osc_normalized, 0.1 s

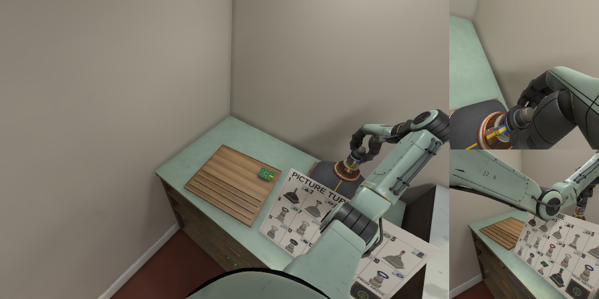R 787 -208 263, 0 1 -100, 92 39 1, 44, tips 19 24 149, 31 87 150, 8 87 150, -13 49 72. Base. Camera 102 34 819, 62 30 -72, 43 -90 0

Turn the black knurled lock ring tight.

[0.000, 0.000, 0.000, 0.002, -0.003, -0.244, 0.49, 0.000, 0.000, 0.000, 0.000, 0.000, 0.000, 0.000, 0.000, 0.000, 0.000, 0.002, -0.012, 0.000, 0.000, 0.000]
